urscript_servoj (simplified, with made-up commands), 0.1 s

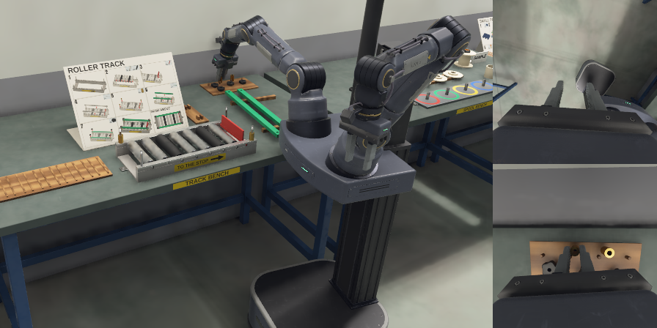R joints 78 57 -28 37 32 52 -23, 116 -883 37, 8 -30 -95, -97 -26 0, 17. L joints -16 -15 -38 99 -27 85 -1, 267 446 333, 0 0 -100, 34 -94 0, 43. Torso joints 581. Base. Camera 1012 1426 981, -36 -79 -49, -92 38 6
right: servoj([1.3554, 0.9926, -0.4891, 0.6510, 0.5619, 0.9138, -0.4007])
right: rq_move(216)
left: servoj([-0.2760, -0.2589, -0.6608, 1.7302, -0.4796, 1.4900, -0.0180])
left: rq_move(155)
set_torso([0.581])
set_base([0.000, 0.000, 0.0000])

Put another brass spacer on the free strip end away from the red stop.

right: servoj([1.3578, 0.9953, -0.4889, 0.6451, 0.5621, 0.9163, -0.4005])
right: rq_move(255)
set_base([0.000, 0.000, 0.0004])
